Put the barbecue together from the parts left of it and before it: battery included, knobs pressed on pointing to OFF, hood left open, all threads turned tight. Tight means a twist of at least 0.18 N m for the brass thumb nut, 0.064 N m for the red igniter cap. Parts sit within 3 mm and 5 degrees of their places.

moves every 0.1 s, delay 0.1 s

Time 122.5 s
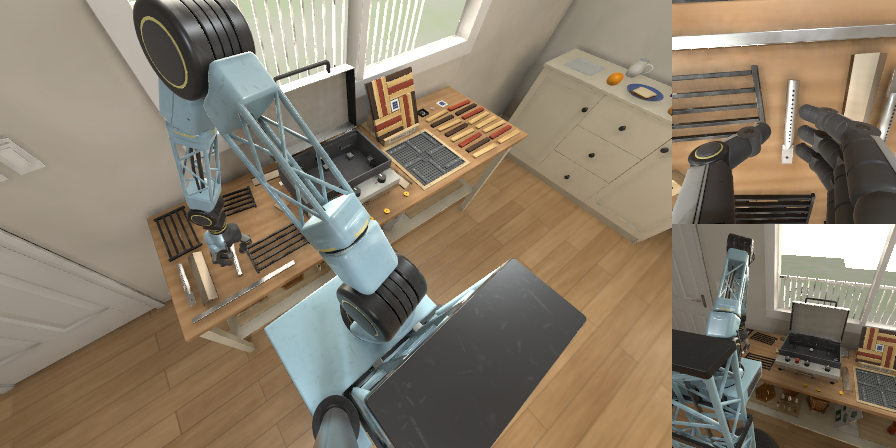C558 R399720353496600498410496456036t500470675i530528678m500529678r470528678e448546349

hold
hold
R501499500
R500501500
R501511502
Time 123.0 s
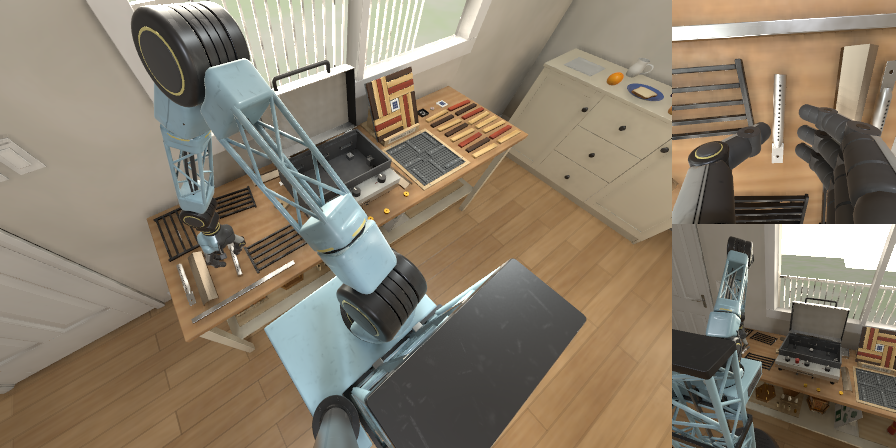C558 R396720353496600498410495456036t500470675i530528678m500529678r470528678e447547349

R502523505
R502529505
R501528503
R501522501
R500516500
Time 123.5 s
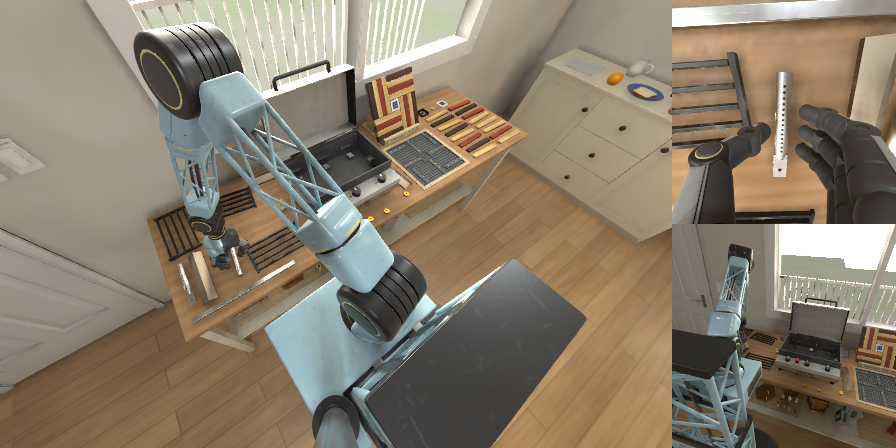C558 R397733355496600497411495456036t500470675i530528678m500529678r470528678e440556352

R500508500
Rt500499501i500499500m500499500r500498500
R500504500500500501500t500502501i500496500m500495500r500494500
Rt500502501
Rt500502501i500495500m500495500r500494500
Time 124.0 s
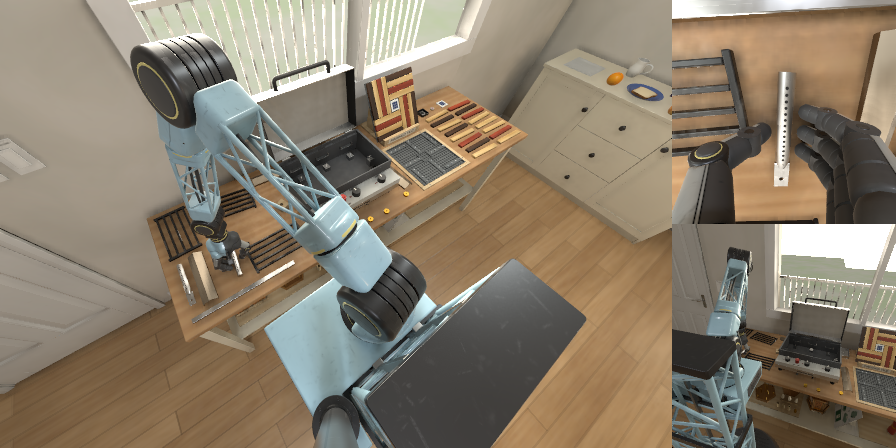C558 R397735355496600498410496456032t500471675i530526678m500526678r470525678e438557351

Rt500503501i500495500m500495500r500494500
Rm500495500r500494500
Rt500503501i500495500m500495500r500494500
Rt500504500i500495500m500495500r500494499
Rt500504500i500495500m500495500r500494499
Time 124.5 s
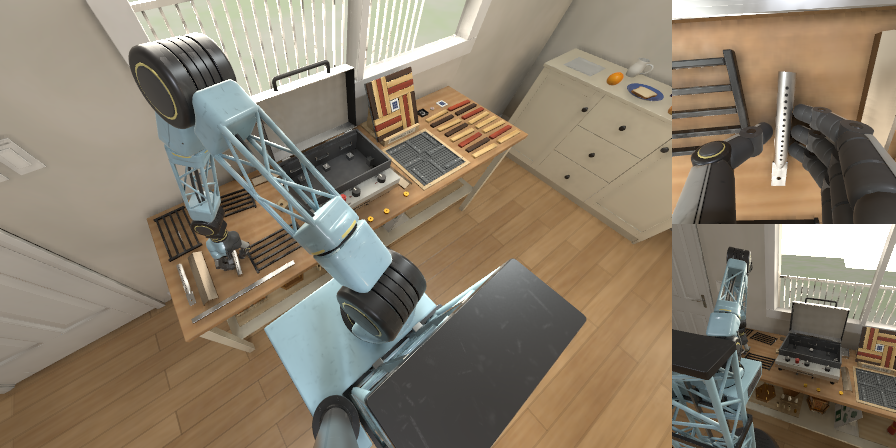C558 R397734355497600499410496456023t500473676i530519678m500519678r470517679e438557350

R498505499i500495500m500495500r500494500
Rt500499500i500501500m500495500r500499500
Rt500501500i500499500m500499500r500499500
Rt500505499i500497499m500498499r500497499
Rt500511497i500494498m500496498r500495498
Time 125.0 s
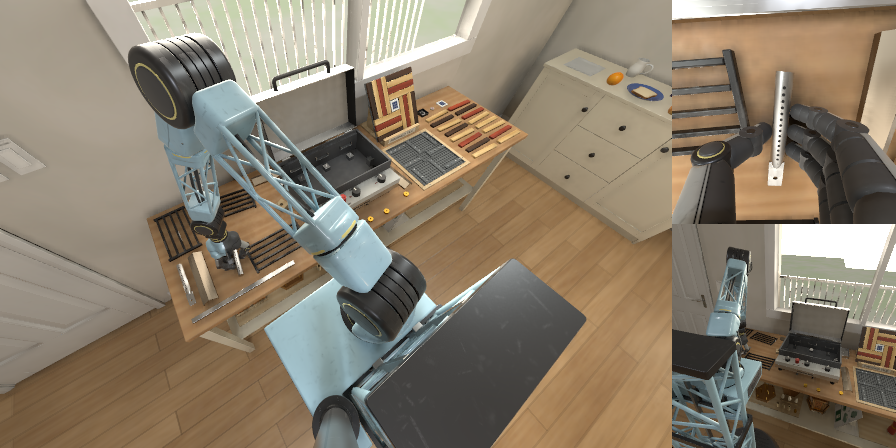C558 R397734355497600499410496456020t500472675i530516678m500515679r470514679e438557350

Rt500515496i500493497m500494497r500493497
Rt500514496i500494498
hold
hold
R498497499
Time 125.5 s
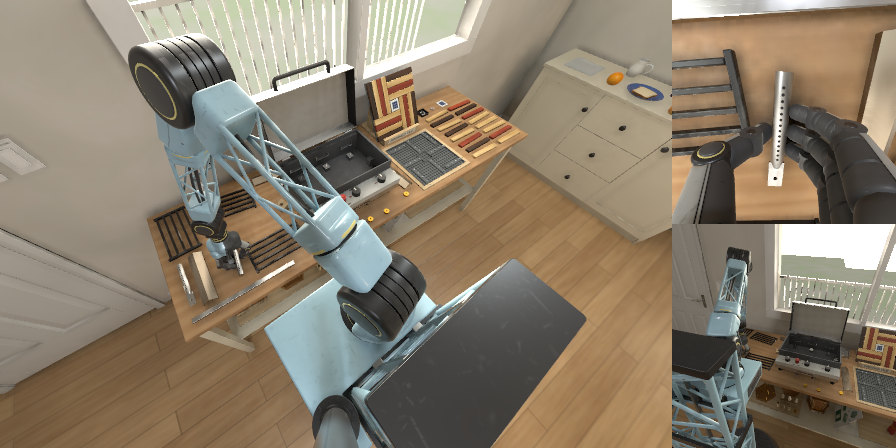C558 R397735355497600499410496456018t500473675i530515678m500513678r470512678e438557350

R498489499
R500477500
R501469501
R500471500
R500478500
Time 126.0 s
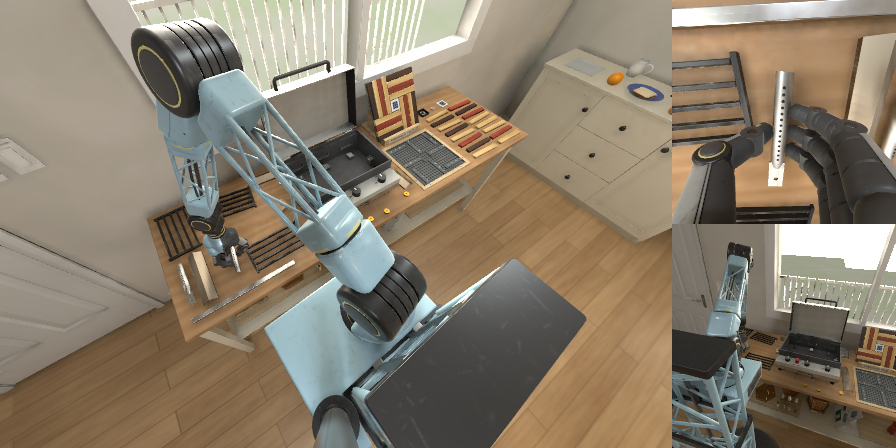C558 R397725355495600498411495456017t500474675i530515678m500514678r470513678e446549350

R500488500
R500495500
hold
hold
hold
